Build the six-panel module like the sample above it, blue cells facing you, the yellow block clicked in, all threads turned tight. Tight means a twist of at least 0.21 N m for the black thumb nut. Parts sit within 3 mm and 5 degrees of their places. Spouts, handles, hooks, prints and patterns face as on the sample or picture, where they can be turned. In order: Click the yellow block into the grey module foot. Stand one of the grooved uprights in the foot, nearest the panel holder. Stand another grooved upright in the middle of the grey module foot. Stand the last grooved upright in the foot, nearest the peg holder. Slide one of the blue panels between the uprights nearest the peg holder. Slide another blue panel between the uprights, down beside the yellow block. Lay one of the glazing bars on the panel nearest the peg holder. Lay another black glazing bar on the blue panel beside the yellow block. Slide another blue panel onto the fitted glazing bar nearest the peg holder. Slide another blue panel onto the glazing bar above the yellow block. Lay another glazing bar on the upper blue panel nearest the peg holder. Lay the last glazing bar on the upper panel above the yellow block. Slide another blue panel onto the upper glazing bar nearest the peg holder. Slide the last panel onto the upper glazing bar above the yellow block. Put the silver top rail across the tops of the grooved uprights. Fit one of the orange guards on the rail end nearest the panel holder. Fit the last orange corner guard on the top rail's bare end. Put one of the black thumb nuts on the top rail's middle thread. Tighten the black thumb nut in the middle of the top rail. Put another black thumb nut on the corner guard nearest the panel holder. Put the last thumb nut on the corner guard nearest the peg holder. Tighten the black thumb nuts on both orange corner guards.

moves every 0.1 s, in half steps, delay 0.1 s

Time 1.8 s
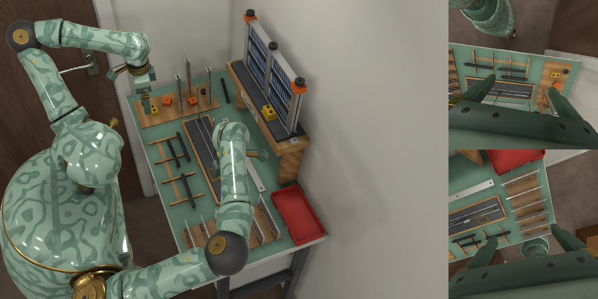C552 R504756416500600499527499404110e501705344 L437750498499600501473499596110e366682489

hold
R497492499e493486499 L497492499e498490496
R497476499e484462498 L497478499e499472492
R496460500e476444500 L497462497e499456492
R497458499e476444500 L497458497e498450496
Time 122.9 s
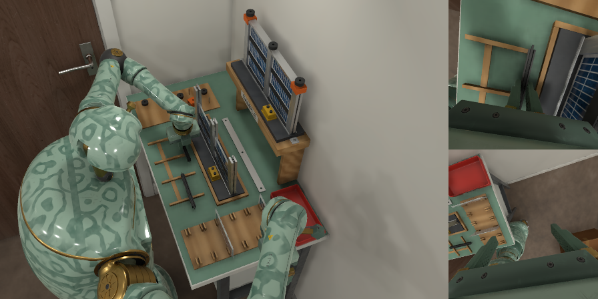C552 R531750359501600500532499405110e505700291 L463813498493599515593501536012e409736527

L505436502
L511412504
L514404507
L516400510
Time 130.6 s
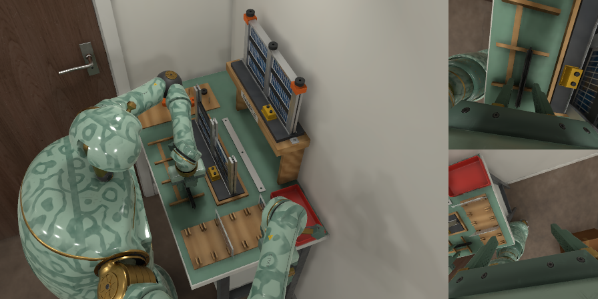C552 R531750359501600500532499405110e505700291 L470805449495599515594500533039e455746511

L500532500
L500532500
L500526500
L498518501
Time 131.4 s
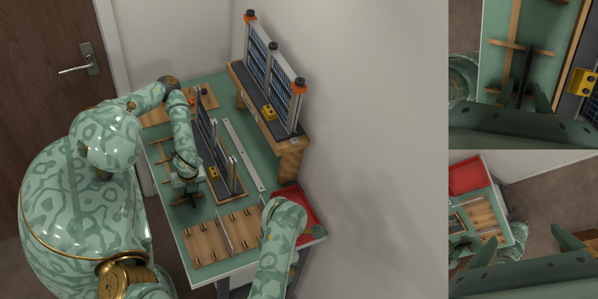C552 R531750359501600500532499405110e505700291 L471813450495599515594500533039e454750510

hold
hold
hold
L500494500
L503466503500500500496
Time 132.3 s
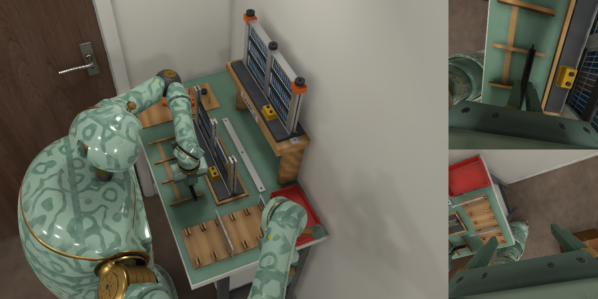C552 R531750359501600500532499405110e505700291 L474799452495599515594500533012e454740513

L533400525
L533402525500498500500
L533400525
L531402525
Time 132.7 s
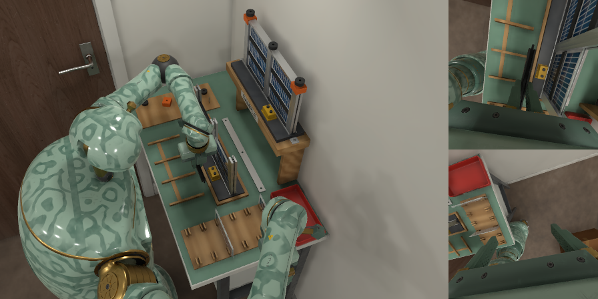C552 R531750359501600500532499405110e505700291 L481778457494599514594500535012e453726514

L536404526502498499500
L546420530
L557444534
L565478537
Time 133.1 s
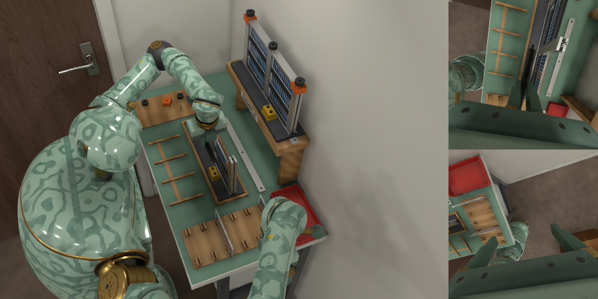C552 R531750359501600500532499405110e505700291 L489761462494599514593500535012e452716514

L564502535
L540510521
L515506509
hold
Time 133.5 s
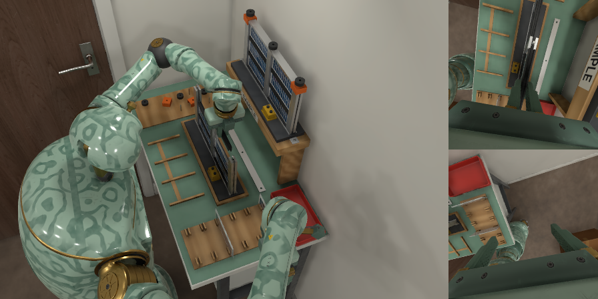C552 R531750359501600500532499405110e505700291 L501759469494599515593500536012e453714512

hold
hold
hold
hold
L497506499
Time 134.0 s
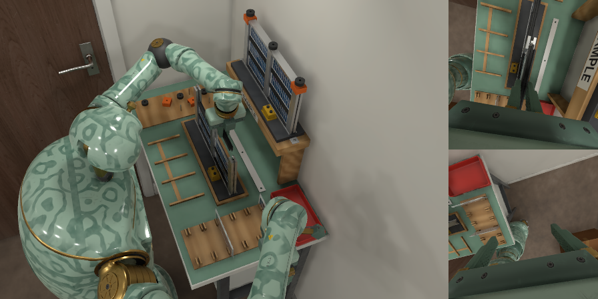C552 R531750359501600500532499405110e505700291 L501759469494599515593500536012e453714512

L497514499
L500524500
L500530500
L498528501
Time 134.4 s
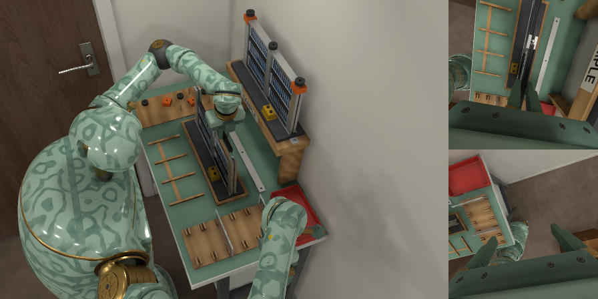C552 R531750359501600500532499405110e505700291 L501763469494599515594500535012e454717512

L498520501499498498500
L499512498
L499508498
hold
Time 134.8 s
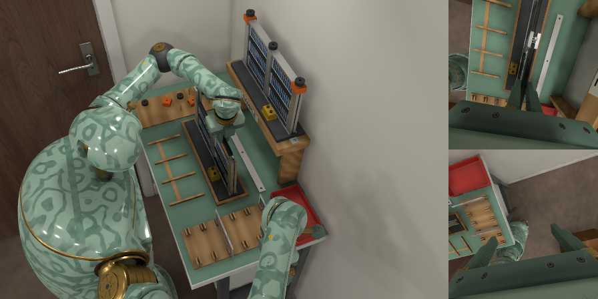C552 R531750359501600500532499405110e505700291 L500767469495599515593500536012e454719513

hold
hold
L498514501
L498530501
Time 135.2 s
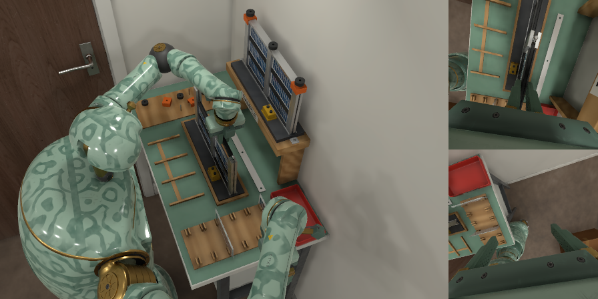C552 R531750359501600500532499405110e505700291 L500768469495599515593499536012e454720513

L498552501
L500564500
L499556498
L500534500
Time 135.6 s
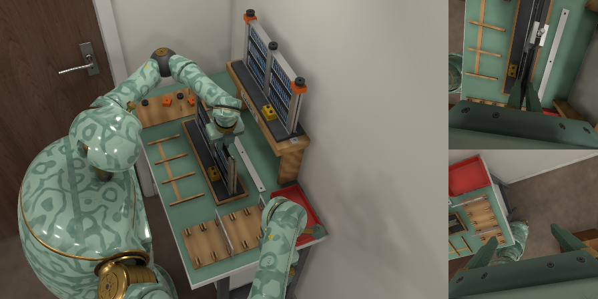C552 R531750359501600500532499405110e505700291 L500779469494599515593500536012e454727514

L498518501
L498510501
hold
hold
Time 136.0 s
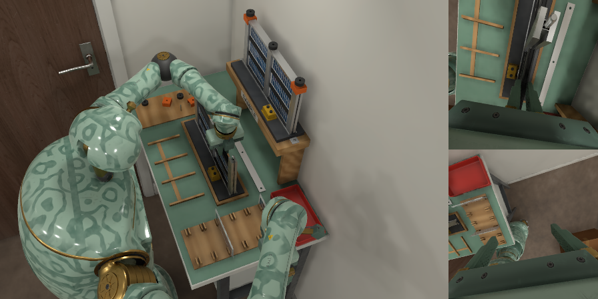C552 R531750359501600500532499405110e505700291 L500783469495599515593500536012e454729514

hold
L499500498498500501519
hold
hold
hold
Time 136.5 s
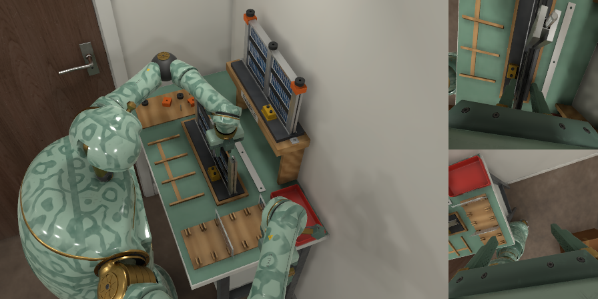C552 R531750359501600500532499405110e505700291 L500783469494599514593500536031e454729514

L498488501
L498468501
L500440500
L499412498
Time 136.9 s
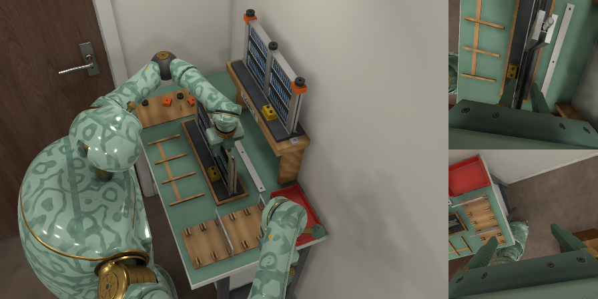C552 R531750359501600500532499405110e505700291 L500779469494599514593500536031e454725514

L499396498
L501396497
L508412488
L517438475503500501500
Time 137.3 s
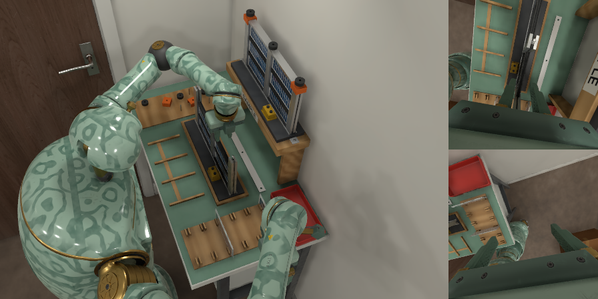C552 R531750359501600500532499405110e505700291 L501758469495599514593500536031e454712511

L531470457
L545502440
L556526429
L560536425502500499500
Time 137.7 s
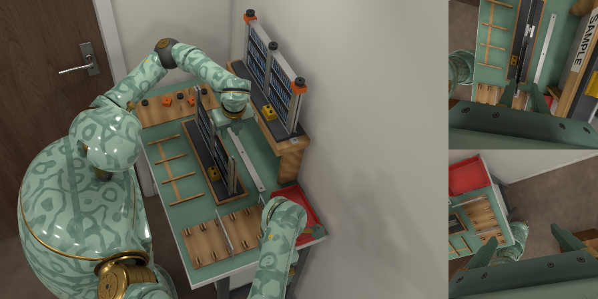C552 R531750359501600500532499405110e505700291 L509754459494599515593500536031e465710501

L561540422
L561540420502500499500
L561542422
L561542422502500499500
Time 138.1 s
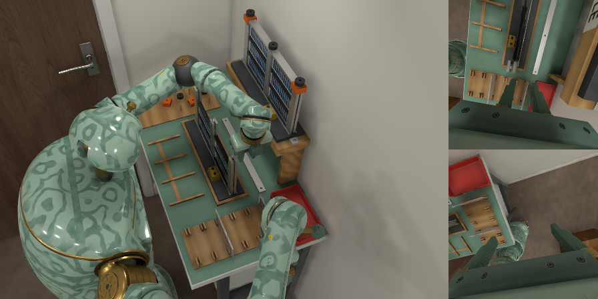C552 R531750359501600500532499405110e505700291 L521762442493598517593500536031e478714484

L560544423
L556546429502500499500
L547556439
L535572456
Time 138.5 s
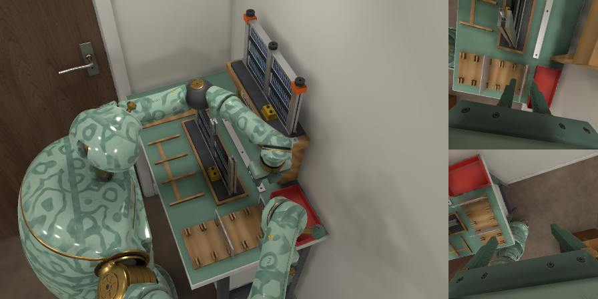C552 R531750359501600500532499405110e505700291 L534771427492598519593500536031e485720464

L523586474
L511592491
L504584498
L500562500
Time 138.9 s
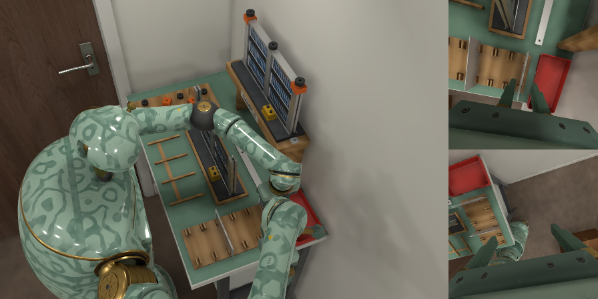C552 R531750359501600500532499405110e505700291 L538789422493598519593500536031e487732459

L498534501
L498514501
hold
hold
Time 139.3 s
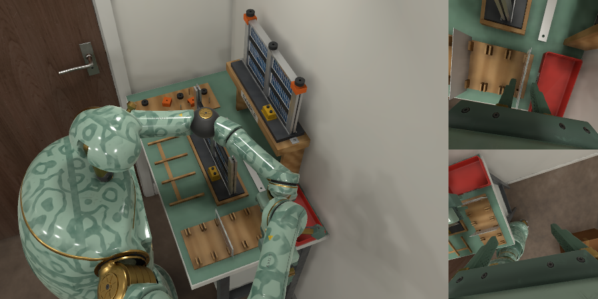C552 R531750359501600500532499405110e505700291 L537796422493598519593499536031e487734459

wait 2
L497512499
L499526498
L500534500
L500532500
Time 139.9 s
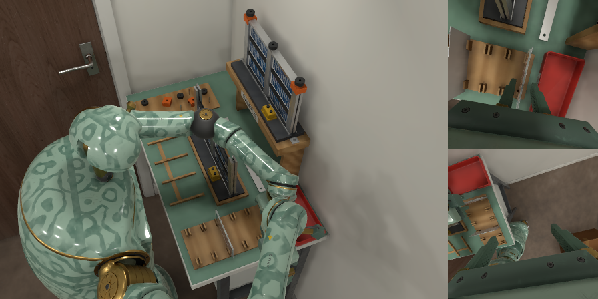C552 R531750359501600500532499405110e505700291 L537799422493598519593500536031e487737458

L498526501
L498516501
hold
hold
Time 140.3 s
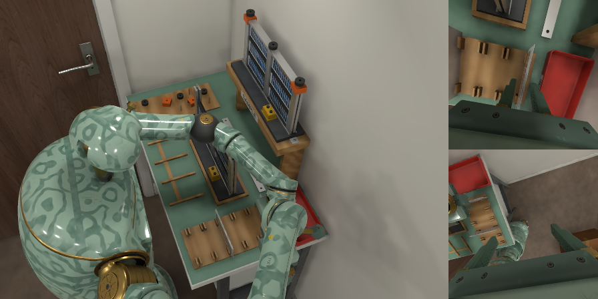C552 R531750359501600500532499405110e505700291 L537804422493598519593499536031e486740458

L499500498500500500470
hold
hold
hold
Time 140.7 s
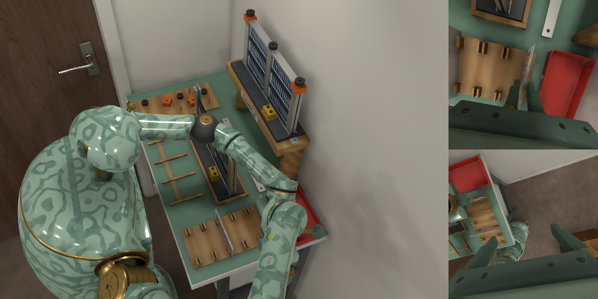C552 R531750359501600500532499405110e505700291 L537805422493598519593500536003e486740458

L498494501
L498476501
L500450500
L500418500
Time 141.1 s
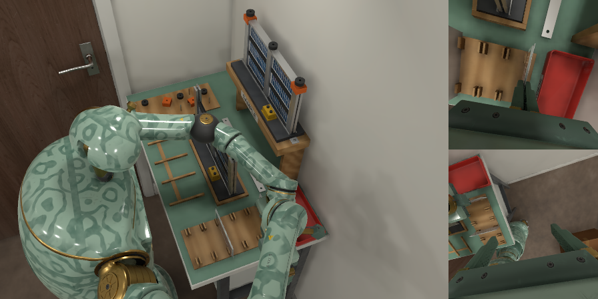C552 R531750359501600500532499405110e505700291 L537801422493598519593499536003e487737459

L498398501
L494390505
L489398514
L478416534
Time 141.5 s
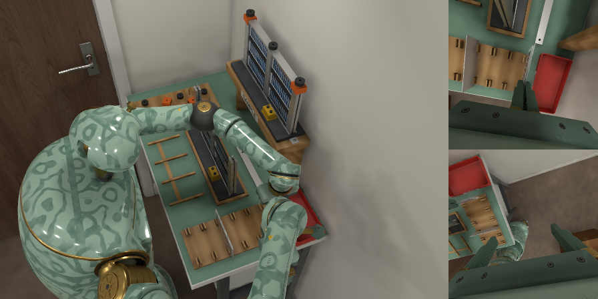C552 R531750359501600500532499405110e505700291 L537781423494598518593499536004e486723461

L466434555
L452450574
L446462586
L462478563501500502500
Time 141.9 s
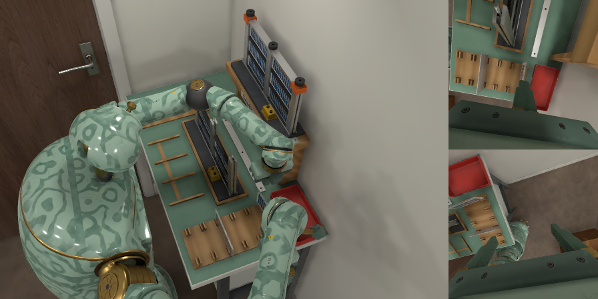C552 R531750359501600500532500405110e505700291 L530767435494598518593499536000e480715478

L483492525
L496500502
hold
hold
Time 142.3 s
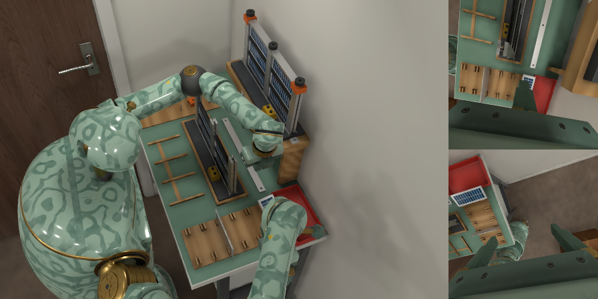C552 R531750358501600500532500405110e505700291 L526766440493598519593500536000e479714481

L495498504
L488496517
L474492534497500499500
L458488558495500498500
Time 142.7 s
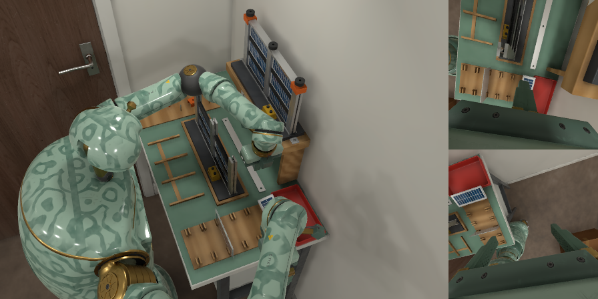C552 R531750358501600500532499405110e505700291 L525765443493598518593500536000e477714486

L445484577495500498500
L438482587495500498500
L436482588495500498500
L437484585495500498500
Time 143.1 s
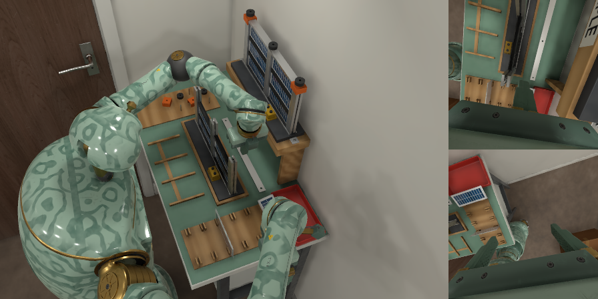C552 R531750359501600500532499405110e505700291 L513762459495599514593499536000e463713504

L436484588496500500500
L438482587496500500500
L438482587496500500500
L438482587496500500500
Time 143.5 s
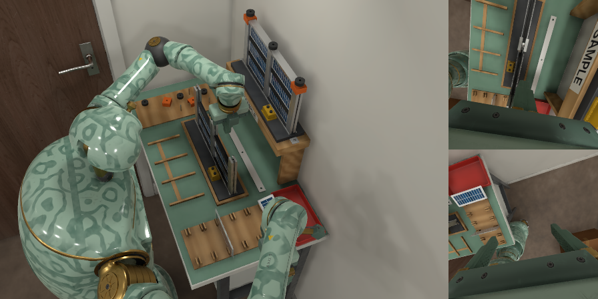C552 R531750359501600500532500405110e505700291 L501759477497599510593499536000e444714518

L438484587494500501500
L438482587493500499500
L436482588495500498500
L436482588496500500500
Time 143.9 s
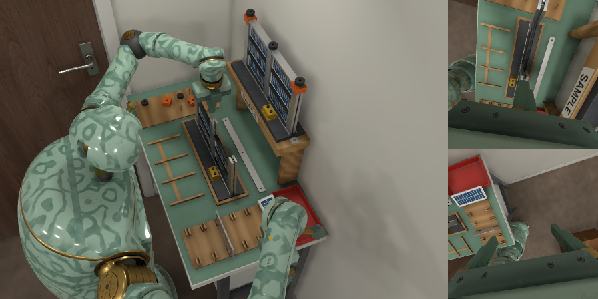C552 R531750359501600500532500405110e505700291 L488755495498600505593500536000e423715525

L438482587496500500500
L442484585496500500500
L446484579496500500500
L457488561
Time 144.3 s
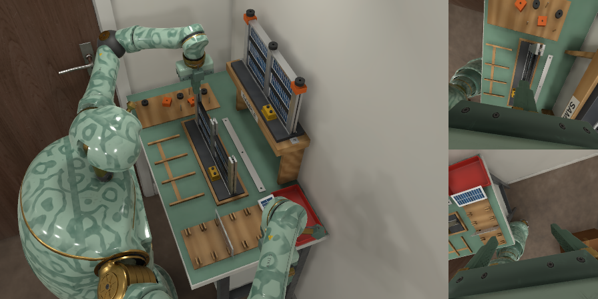C552 R531750359501600500532499405110e505700291 L475752513499600501593501536000e407719527

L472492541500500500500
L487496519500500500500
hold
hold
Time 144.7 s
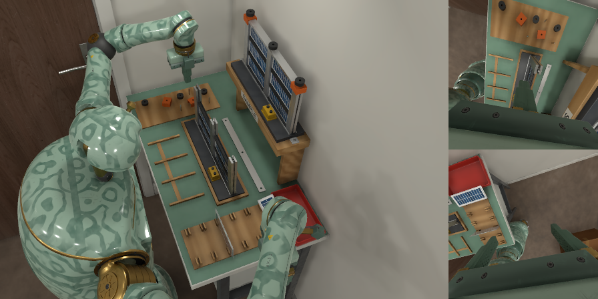C552 R531750359501600500532499405110e505700291 L470750521499600499593501536000e403720527

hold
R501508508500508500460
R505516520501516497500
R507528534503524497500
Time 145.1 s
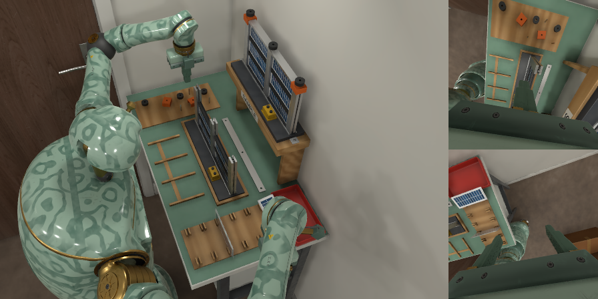C552 R532751361501600500526499403070e506700292 L470750521499600500593501536000e403720527

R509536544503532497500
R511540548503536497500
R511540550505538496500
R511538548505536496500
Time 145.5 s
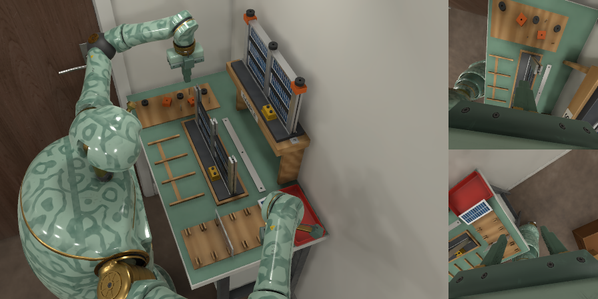C552 R534759369504600501505500400070e510702298 L470750521499600500593501536000e403720527

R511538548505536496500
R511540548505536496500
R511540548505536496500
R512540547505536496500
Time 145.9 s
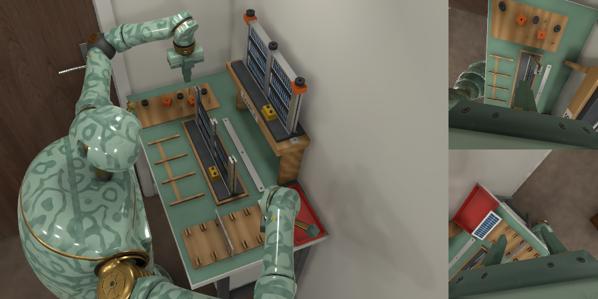C552 R536768381508600502475504403070e517707309 L470750521499600500593501536000e403720527

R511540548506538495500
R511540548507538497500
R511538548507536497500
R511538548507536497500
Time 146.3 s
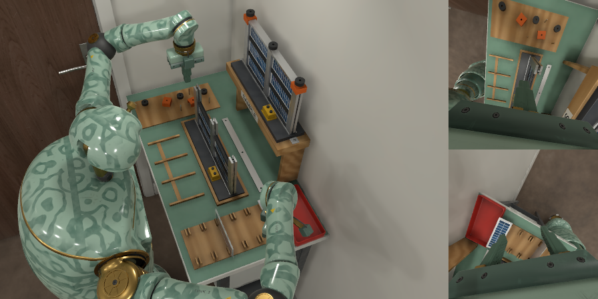C552 R539777391511599504450508414070e522712318 L470750521499600500593501536000e403720527

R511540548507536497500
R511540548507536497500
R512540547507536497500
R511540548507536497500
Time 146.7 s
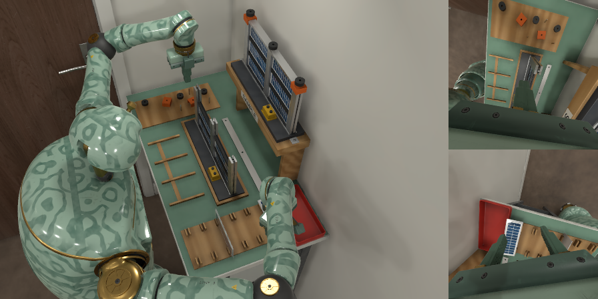C552 R541786401514599505429513431070e524719327 L470750521499600500593501536000e403720527

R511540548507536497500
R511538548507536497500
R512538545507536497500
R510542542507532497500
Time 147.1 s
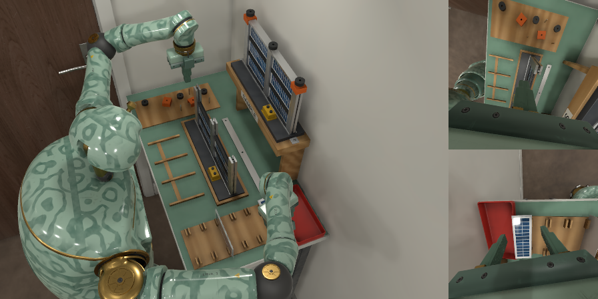C552 R544794412517598506414518453070e525726338 L470750521499600500593501536000e403720527

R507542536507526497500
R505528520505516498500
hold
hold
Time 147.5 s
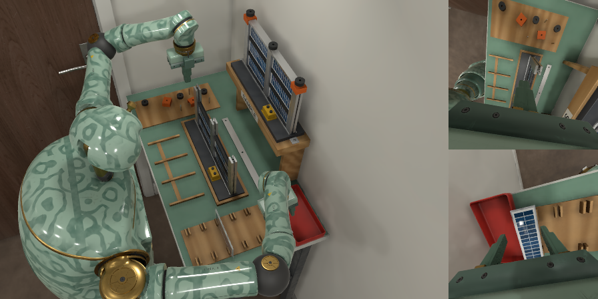C552 R545800416519598507409520465070e525731342 L470750521499600500593501536000e403720527

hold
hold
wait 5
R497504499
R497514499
